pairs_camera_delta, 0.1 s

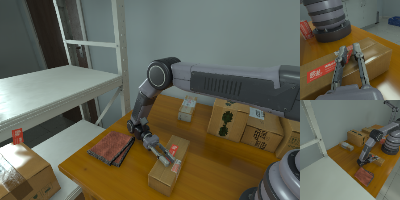R 56 188 449, 58 42 -70, -81 19 -56, 13. Camera 436, 1 -89 -45

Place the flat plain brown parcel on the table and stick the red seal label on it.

position x=-6 y=+3 z=-4 rotation rx=+0.4 ry=-0.1 rz=+0.2 grip=+17
